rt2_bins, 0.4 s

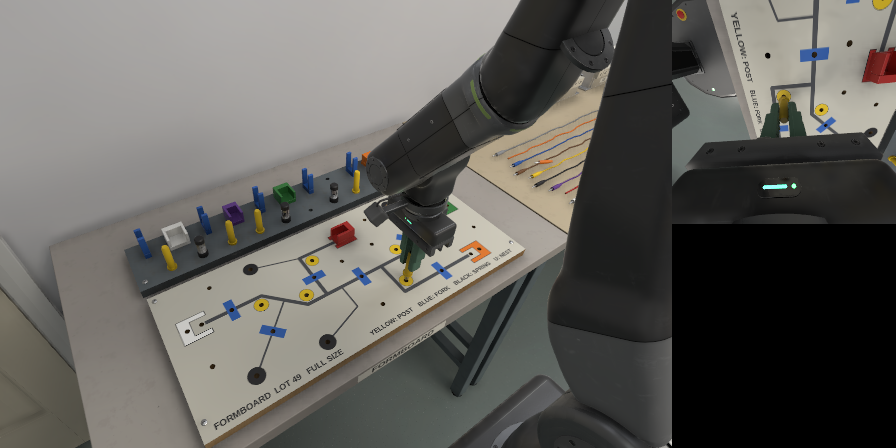R 417 -71 56, 1 0 -100, 100 -1 1, 12. Base. Camera 100 306 591, 60 -41 -69, -55 -83 2

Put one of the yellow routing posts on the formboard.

0 128 129 115 128 128 128 254 128 128 128
